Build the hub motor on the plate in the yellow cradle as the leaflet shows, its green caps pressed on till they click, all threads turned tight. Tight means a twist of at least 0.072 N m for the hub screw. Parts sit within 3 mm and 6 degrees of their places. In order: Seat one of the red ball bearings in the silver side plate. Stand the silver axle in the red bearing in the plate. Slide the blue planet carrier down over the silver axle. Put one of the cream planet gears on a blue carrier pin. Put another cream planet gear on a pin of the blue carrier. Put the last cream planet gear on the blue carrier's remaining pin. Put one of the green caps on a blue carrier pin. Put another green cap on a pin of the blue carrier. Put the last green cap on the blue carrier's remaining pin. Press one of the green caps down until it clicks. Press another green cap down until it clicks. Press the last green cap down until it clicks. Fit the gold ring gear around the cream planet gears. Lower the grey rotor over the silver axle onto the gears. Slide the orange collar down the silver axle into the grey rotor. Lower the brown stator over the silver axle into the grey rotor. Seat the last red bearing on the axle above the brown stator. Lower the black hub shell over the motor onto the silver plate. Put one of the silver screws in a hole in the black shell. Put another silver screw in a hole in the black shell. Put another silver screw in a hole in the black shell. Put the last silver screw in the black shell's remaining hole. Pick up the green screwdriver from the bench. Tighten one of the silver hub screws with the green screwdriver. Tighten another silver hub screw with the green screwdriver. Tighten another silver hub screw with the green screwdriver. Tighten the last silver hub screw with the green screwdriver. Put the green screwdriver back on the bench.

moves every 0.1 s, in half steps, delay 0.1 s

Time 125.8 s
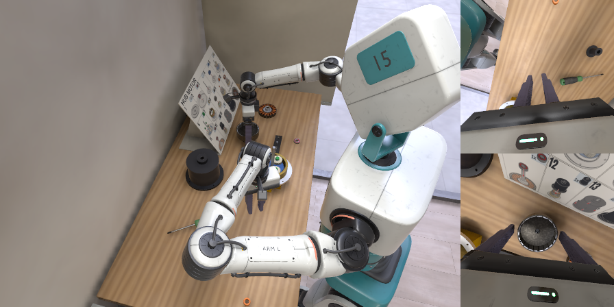C549 R505756502500600500500500600122e578672492 L506727387500600500403500474025e477652318

R501500498500500500460
hold
R500500500500500500460
R500500500500500500490
R500492500500500500490
R500476500500500500490
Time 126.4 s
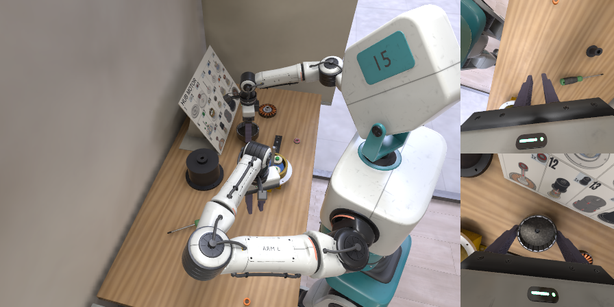C549 R505756502500600500500500600100e578672492 L506727387500600500403500474025e477652318

R500456500
R500438500
R501422496
R503410490e505454497
R505410483e507452496
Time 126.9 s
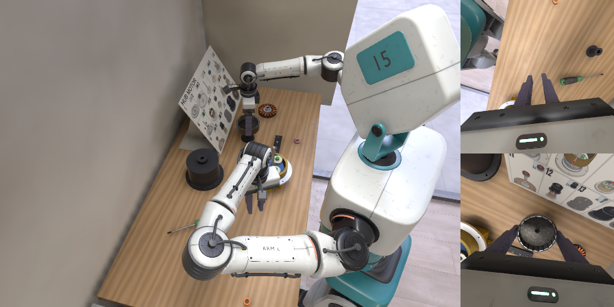C549 R506743502500600500500500600100e580666492 L506727387500600500403500474025e477652318

R509414474e511456497
R514422464e515458498
R516430457e517462498
R521438448e517464498
R523446440e521466498
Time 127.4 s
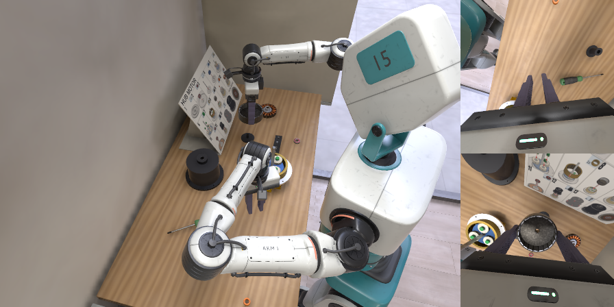C549 R508721494500600501500499600100e584654492 L506727387500600500403500474025e476652318

R527454431
R530460421
R531466415
R533470410
R533476410
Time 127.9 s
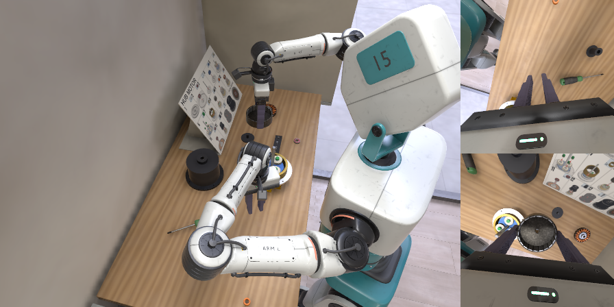C549 R516709474499600501500499600100e589646491 L506727387500600500403500474025e477652318

R533480410
R531486417e499476487
R526490428e497478487
R519498445e494488490
R514508462e493496494
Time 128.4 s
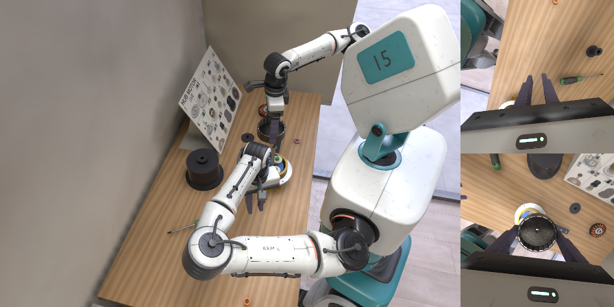C549 R524705453500600501500499600100e590640488 L506727387500600500403500474025e476652318

R508510477e497500497
Re498500499
hold
hold
hold
